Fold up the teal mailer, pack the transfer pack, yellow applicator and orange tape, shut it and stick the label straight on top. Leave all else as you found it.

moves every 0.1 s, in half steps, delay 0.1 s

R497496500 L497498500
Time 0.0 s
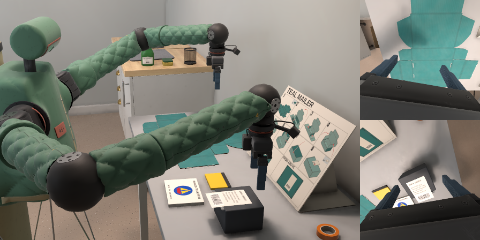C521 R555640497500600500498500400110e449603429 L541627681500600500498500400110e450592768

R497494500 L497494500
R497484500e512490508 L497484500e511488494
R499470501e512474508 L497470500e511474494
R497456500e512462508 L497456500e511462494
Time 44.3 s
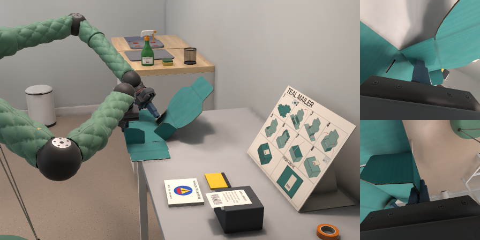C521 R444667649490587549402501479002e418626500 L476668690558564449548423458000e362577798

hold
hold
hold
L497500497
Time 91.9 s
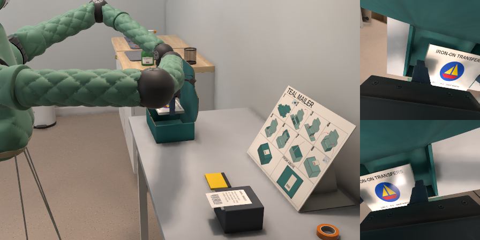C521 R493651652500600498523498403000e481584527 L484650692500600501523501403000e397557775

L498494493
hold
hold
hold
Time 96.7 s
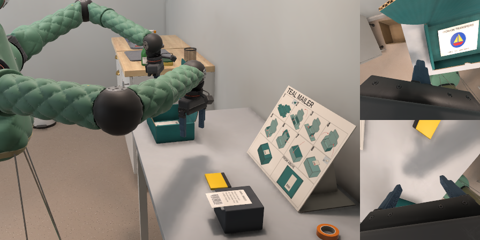C521 R514646593500600501433500425098e462583477 L476641710510599504476507403000e376558788

R552508401499564499500e476506467 L477490539505532494500
R552522401500560500500e476512467 L478490537504528496500
R551538405500554500500e481516474 L481492535503520497500
R540550422500538500500e488524483 L484492529501512499500
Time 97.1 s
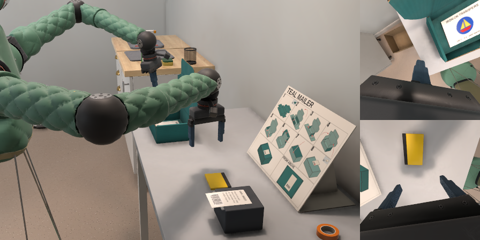C521 R526649572500600500406500465098e455585467 L472640719516599504454511412000e365561793

R528554447499520499500e496528493 L487496523
R519552463499508499500e501526501 L491496516
R513542474e506518505 L493496510
R505522486
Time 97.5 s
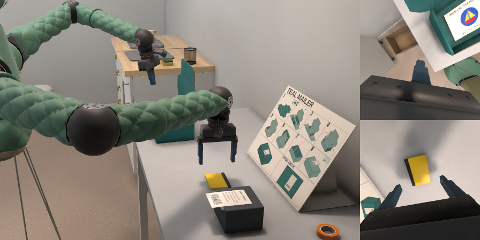C521 R533660559500600500401500484098e452589463 L469639724516599504449512415000e359562795

hold
hold
hold
hold
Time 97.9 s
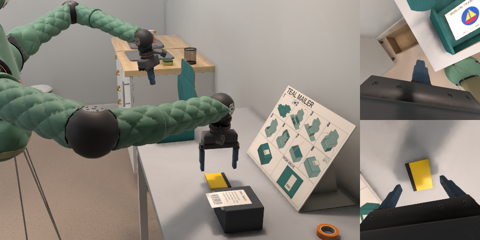C521 R534664557500600500401500484098e451590462 L469639725516599504449512415000e358562795

hold
R499498501 L499498501
R500498503
hold
hold
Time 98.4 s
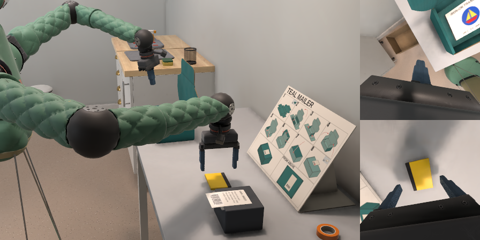C521 R534664558500600500401500483098e452590462 L469639725516599504449512415000e358562795

hold
R497514500500502500500
R497532500
R497544500500502500500
R499544499500502500500
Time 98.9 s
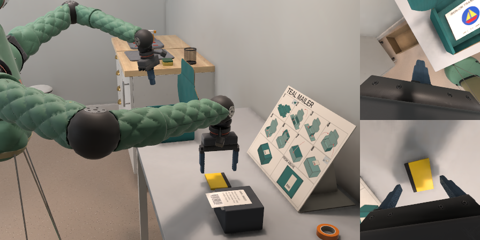C521 R534667558500600500401500484098e452591463 L469639725516599504449512415000e358562795

R499536499500502500500
R497524500500502500500
R496512499
hold
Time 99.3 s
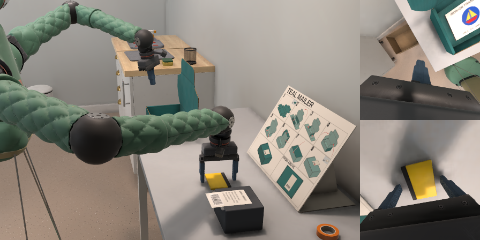C521 R534675558500600500401500486098e453595464 L469639725516599504449512415000e358562795

hold
hold
R499496501500500500465
hold
hold
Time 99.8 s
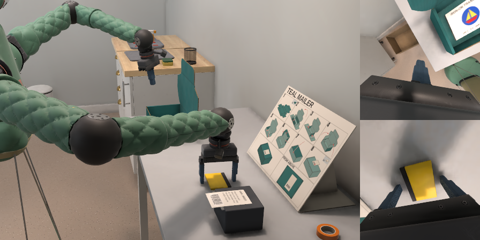C521 R534676558500600500401500486098e453595464 L469639725516599504449512415000e358562795

R499498499
hold
hold
R499498499500500500491
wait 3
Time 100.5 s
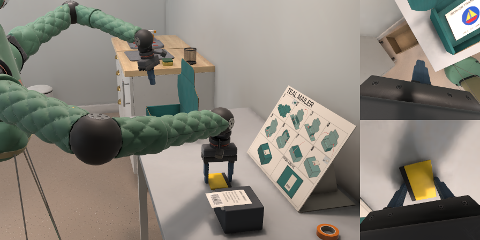C521 R534676558500600500401500486069e453595464 L469639725516599504449512415000e358562795

R495476506
R489452514
R484418526e512470511
R477394536
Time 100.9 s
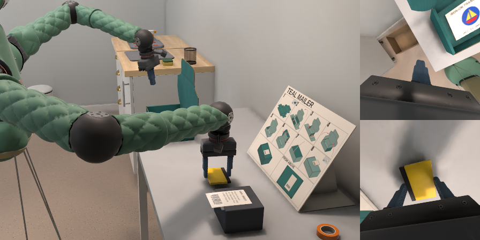C521 R533670560500600500401499486069e453594464 L469639725516599504449512415000e358562795

R469388553
R460406569500498500500
R449438592500496500500
R441468604500496500500e543488560
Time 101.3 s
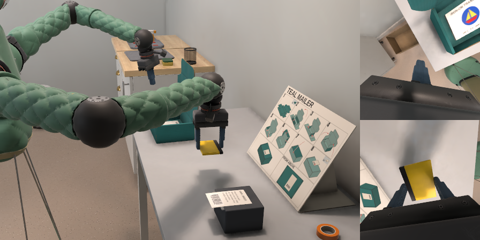C521 R526649572500600500401500485069e455586466 L469639725516599504449512415000e358563795

R436484615500496500500e547488569
R437488611501496501500e546496571
R437492614501496501500e548502578
R441490612500496500500e548496586
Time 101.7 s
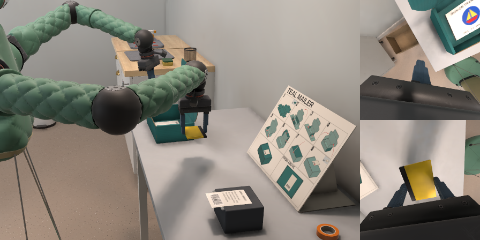C521 R513646596500600500402500482069e463583478 L469639725516599504449512415000e358562795

R447492615500496500500e548496595
R453494617501496499500e547504602 L499498499
R457494624503496500500e546504609
R460496619501496501500e540502609
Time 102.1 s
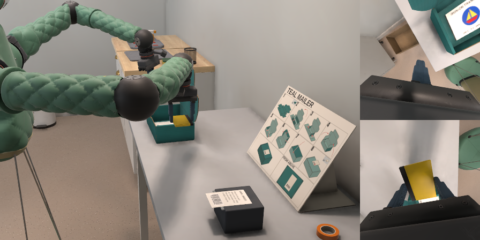C521 R502645622500600500402500479069e472581497 L469639725516599504449512415000e358562795

R461494620500496500500
R463494619 L498496496501500499500
R464506611501498499500
R469520591
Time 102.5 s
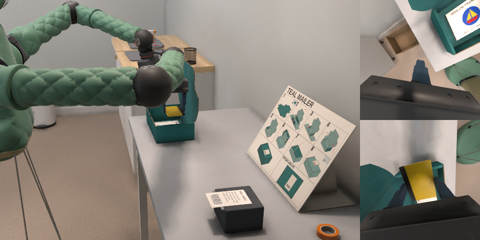C521 R494645648500600499403500477069e480580520 L469639725517598504449512415000e358562795

R479530560
R489534526
R496522504
R499506499
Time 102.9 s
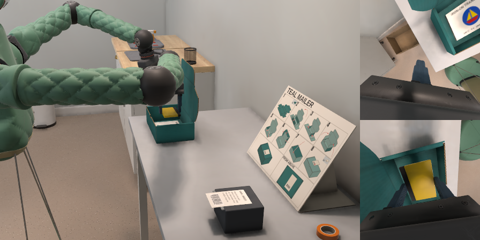C521 R491652660500600500403500477069e482584534 L469639725517598504449513415000e359562795

hold
L497496500
R499500499
R499516499e502512513
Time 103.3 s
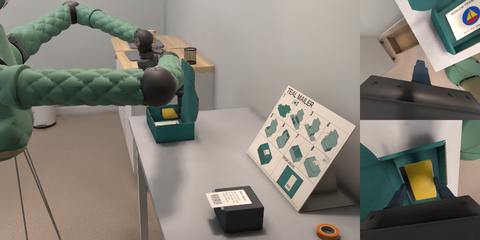C521 R491652660500600500403500477069e483585534 L469639725517598504449513415000e358562795

R497536497e502522510
R497556497e503536511
R497568497e502544516
R499556499
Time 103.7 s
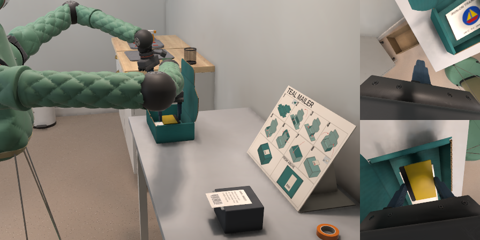C521 R491662660500600500403500477069e483588535 L469639725517598505449513415000e359562795

R497542497
R499528499
R497522497
R497510497
